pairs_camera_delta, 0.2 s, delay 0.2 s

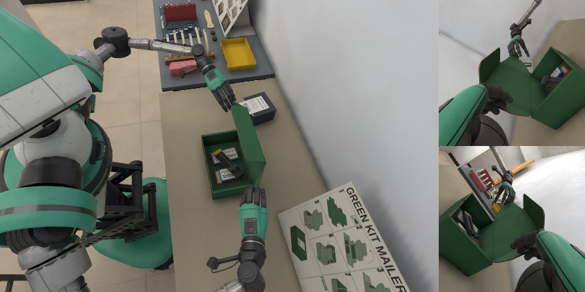R 103 192 698, 31 -3 95, -16 -99 2, 88, tips 15 -4 124, 21 99 126, 4 99 125, -13 94 122, -28 99 105. L 19 -172 911, 48 70 52, -19 -50 85, 88, tips 15 4 124, 21 -99 125, 4 -99 125, -13 -93 122, -27 -97 106. Base. Camera 1645, 2 -51 -86

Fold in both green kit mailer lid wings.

R: position x=-37 y=-26 z=+17 rotation rx=-0.8 ry=-0.5 rz=-0.5 grip=-1 thumb thumb_x=+0 thumb_y=+0 thumb_z=+0 index index_x=+0 index_y=+0 index_z=+0 middle middle_x=+0 middle_y=+0 middle_z=+0 ring ring_x=+1 ring_y=+9 ring_z=-1 little little_x=+0 little_y=+0 little_z=+0 | L: position x=-22 y=+40 z=-20 rotation rx=+0.6 ry=-0.1 rz=+0.9 grip=-1 thumb thumb_x=+0 thumb_y=+0 thumb_z=+0 index index_x=+0 index_y=+0 index_z=+0 middle middle_x=+0 middle_y=+1 middle_z=+0 ring ring_x=+1 ring_y=-11 ring_z=-1 little little_x=+0 little_y=-2 little_z=-1 | base forward=+0 left=+0 turn_left=+0.0
